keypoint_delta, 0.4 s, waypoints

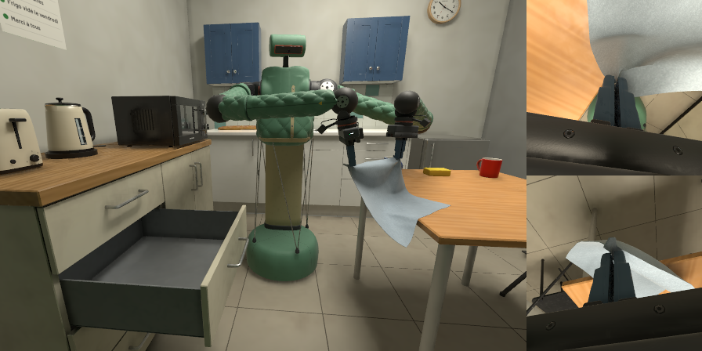R 309 158 832, 21 98 -1, 12 -2 99, 2. L 552 159 983, -4 100 -3, -97 -5 -25, 3. Camera 1066, 0 24 97, 100 0 0

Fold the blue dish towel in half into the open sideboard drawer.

R434486471487502501482502511 L408488497492499506499500514
